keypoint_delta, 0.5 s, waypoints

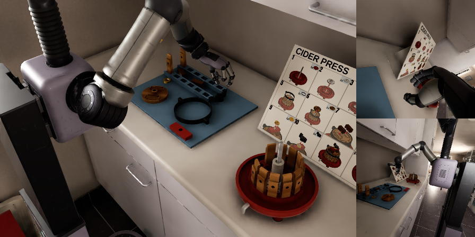R 100 706 1055, 16 98 -9, 86 -19 -47, 26, tips 13 20 105, 20 59 106, 6 58 105, -9 34 55. Base. Camera 868, -4 63 78, 100 7 0

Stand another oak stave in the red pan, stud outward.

R419502661515499503524493555t500500500i500500500m500500500r500500499 B500500500
